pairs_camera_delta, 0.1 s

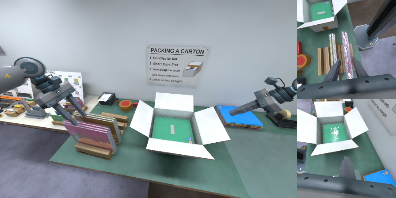R 455 76 562, -50 49 71, 49 -52 70, 0. L -336 95 505, 33 80 50, -22 58 -79, 48. Base. Camera 637, 0 -80 -59

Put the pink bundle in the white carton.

R: position x=+0 y=+0 z=+0 | L: position x=+8 y=+21 z=+10 | base forward=+0 left=+0 turn_left=+0.0
